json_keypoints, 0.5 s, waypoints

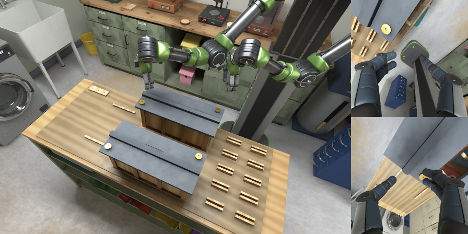R 503 -636 296, -1 -1 -100, 71 71 -1, 54, tips 0 -37 145, 12 35 146, -12 35 146. L 353 -275 307, 0 0 -100, -82 -57 -1, 54, tips 0 36 145, 12 -35 146, -12 -35 147. Base. Camera 1113 -236 936, -58 -23 -78, -41 91 4
{"right": {"points": [504.4, -635.0, 416.1, 476.9, -662.3, 296.5, 529.7, -609.7, 295.6], "thumb": [0.0, -36.5, 145.1], "index": [11.5, 34.8, 145.9], "middle": [-11.5, 35.3, 146.2]}, "left": {"points": [352.2, -275.1, 427.5, 322.1, -295.8, 307.3, 383.1, -253.4, 307.7], "thumb": [0.0, 36.3, 145.4], "index": [11.5, -35.1, 146.4], "middle": [-11.5, -35.1, 146.6]}, "base": [0.0, 0.0, 0.000]}

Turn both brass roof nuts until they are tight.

{"done": true}
